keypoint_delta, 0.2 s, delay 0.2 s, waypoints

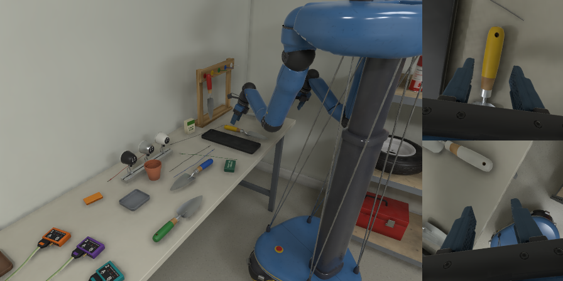R 495 630 1545, -22 92 32, 98 20 8, 52. L 141 703 1513, -30 94 18, 51 0 86, 52. Base. Camera 779, 0 49 87, 100 1 0

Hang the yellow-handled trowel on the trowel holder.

R512504502510506499511502489 L499502499500500500500500500 B500500500
